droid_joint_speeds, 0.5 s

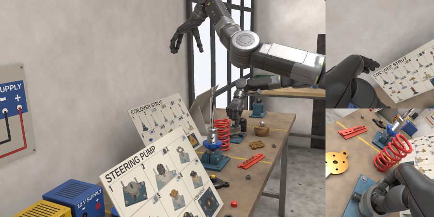R joints 61 51 -64 61 115 -76 -86, 508 -330 85, 0 9 -100, 10 99 9, 0, tips 15 41 124, 17 53 126, 7 45 63, -10 42 56, -22 41 51. L joints 105 3 -50 51 46 -101 35, 614 47 502, 0 0 -100, -100 0 0, 96, tips 15 12 123, 21 -106 124, 4 -106 125, -13 -107 122, -28 -104 102. Torso joints 320. Base. Camera 78 1254 567, 47 -85 -23, -88 -48 -5

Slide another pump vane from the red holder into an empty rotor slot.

[0.00, 0.00, 0.00, 0.00, 0.00, 0.00, 0.00, 1.00, -0.003, -0.025, 0.008, -0.005, 0.027, 0.009, 0.000, 0.000, 0.000, 0.000, -0.002, 0.000, 0.000, 0.000, 0.000, 0.00, 0.00, 0.00, 0.00, 0.00, 0.00, 0.00, 0.00, 0.000, 0.000, 0.000, 0.000, 0.000, 0.000, 0.000, 0.000, 0.000, 0.000, 0.000, 0.000, 0.000, 0.000, 0.000, 0.000, 0.000, 0.000, 0.000]
